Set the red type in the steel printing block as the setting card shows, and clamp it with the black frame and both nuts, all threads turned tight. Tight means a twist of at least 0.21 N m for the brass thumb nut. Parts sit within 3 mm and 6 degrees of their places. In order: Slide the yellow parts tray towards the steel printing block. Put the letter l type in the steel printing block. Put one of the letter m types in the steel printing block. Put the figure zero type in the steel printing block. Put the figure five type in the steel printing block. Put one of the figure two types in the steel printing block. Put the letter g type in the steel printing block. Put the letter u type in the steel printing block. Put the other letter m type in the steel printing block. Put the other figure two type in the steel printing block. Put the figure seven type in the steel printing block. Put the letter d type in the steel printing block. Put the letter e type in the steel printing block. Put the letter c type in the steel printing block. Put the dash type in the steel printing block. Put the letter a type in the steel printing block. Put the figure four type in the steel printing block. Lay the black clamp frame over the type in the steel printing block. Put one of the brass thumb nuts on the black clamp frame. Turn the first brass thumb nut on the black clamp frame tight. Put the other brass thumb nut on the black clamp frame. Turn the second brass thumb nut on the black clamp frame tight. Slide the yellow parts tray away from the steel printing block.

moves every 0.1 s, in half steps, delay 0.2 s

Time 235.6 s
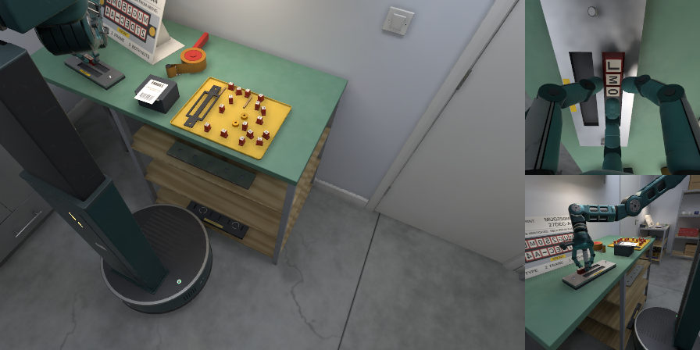C555 R326720549500600499590500543024t500479653i518511652m484509652e365656495

R503468501500502500500
R517450499496510502500t500498500
R536438498492520506500
R573446497488534507500
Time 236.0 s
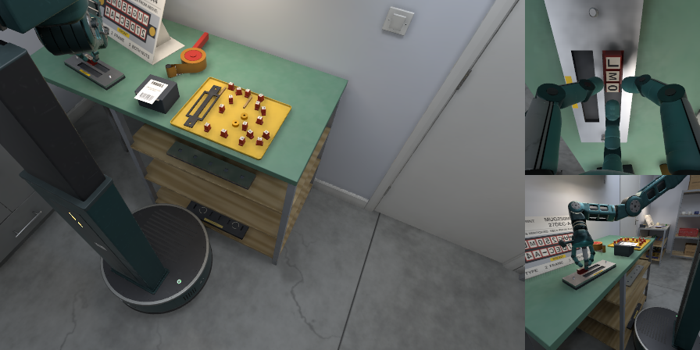C555 R328714549499600498592501540028t500477652i519511652m481511652e366657494

R608464493485546506500m499500501
R624478491484548504500
R628486489486544502500
R625492488487542501500
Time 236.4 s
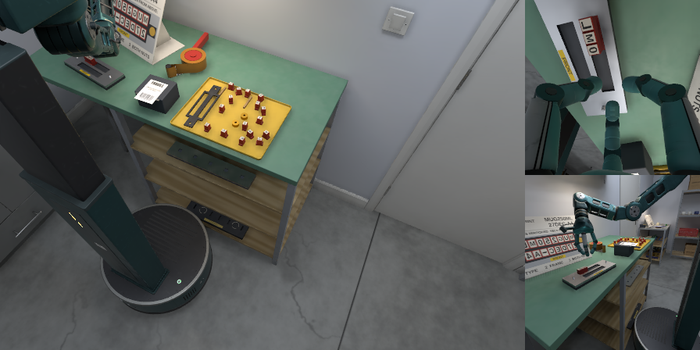C555 R348704547492599490599508509029t500477653i519511652m480511653e379665491

R623494487487540501500
R624494484488540498500
R625496482492540497500
R624496480494540496500
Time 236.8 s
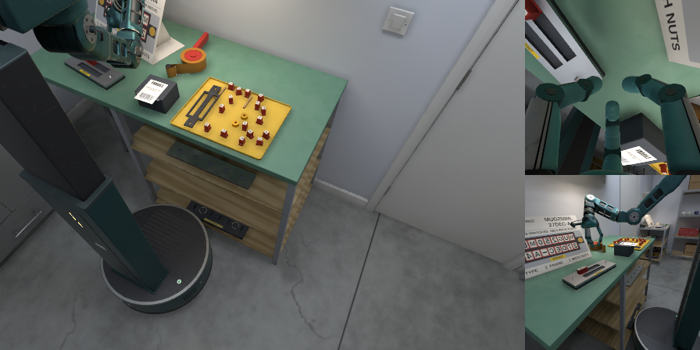C555 R376703544488598484597509477029t500477653i519511652m480512653e394670487

R622498476494540496500
R622496474494540496500
R623496474496540495500
R623498472498540494500
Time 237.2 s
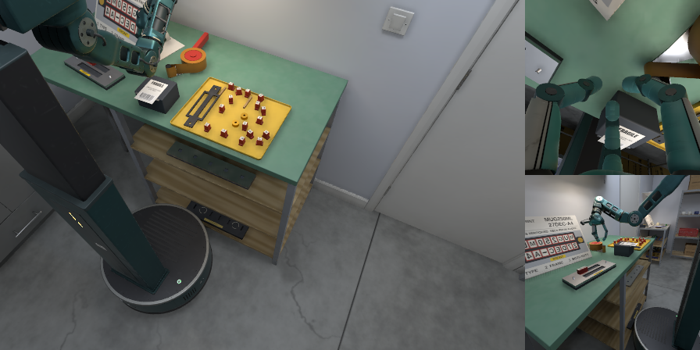C555 R403702539485598485585505448029t500477653i519511652m480512653e407672482

R619498469498538496500
R620496464498538494500
R620496464499540492500
R617496463501540491500
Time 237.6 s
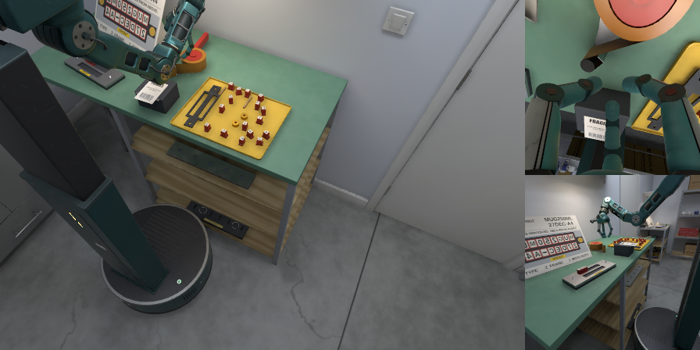C555 R430701532483598488566502425029t500477653i519511652m480512653e419672475

R618496461501538491500
R617496459501538491500
R616498455502538490500
R616500455504538490500
